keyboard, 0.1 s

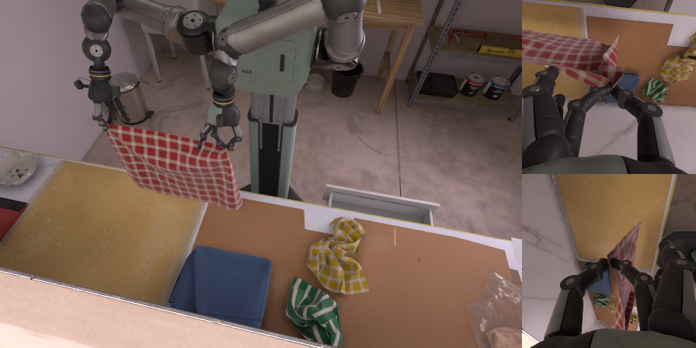R -496 743 768, -10 91 -41, 20 42 89, 0, tips 0 -8 145, 23 77 145, 0 7 148, -23 84 143. L -105 739 678, -4 99 -17, 98 0 -21, 0, tips 0 11 143, 23 -78 145, 0 -2 146, -23 -78 145. Base. Camera 1979, 0 79 61, 100 -1 0

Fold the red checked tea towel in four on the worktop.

-
